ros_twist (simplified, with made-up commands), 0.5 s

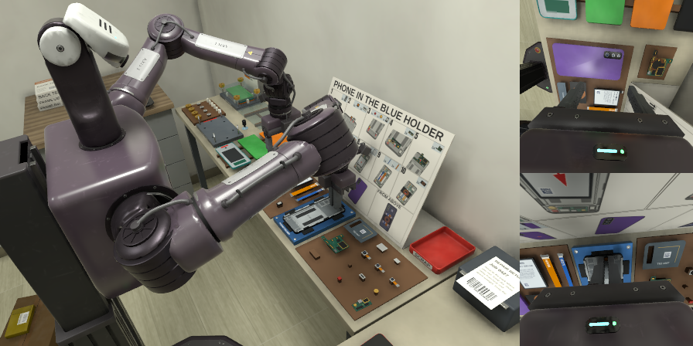R 551 -10 30, 0 0 -100, -1 -100 0, 7. L 527 223 96, 0 0 -100, 100 0 0, 81. Base. Camera 75 -651 723, 31 75 -58, 88 -45 -11

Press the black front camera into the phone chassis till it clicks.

right_twist: {linear: {x: -0.001, y: -0.001, z: -0.029}, angular: {x: 0.00, y: 0.00, z: 0.00}}
right_gripper: {position: 0.000}
left_twist: {linear: {x: -0.002, y: 0.000, z: 0.001}, angular: {x: 0.00, y: 0.00, z: 0.00}}
left_gripper: {position: 0.081}
cmd_vel: {linear: {x: 0.000, y: 0.000}, angular: {z: 0.000}}
